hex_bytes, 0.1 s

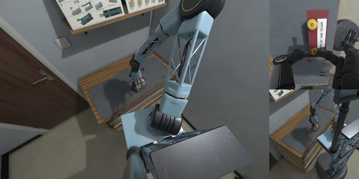R 7 786 556, 0 100 0, 50 0 -86, 17, tips 0 -23 158, 30 95 176, 0 17 160, -30 103 174. Base. Camera 1736, 0 86 50, 100 0 0

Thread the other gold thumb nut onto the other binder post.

8018018068027FDA63FB8800800800800800800800800800800800800800800800
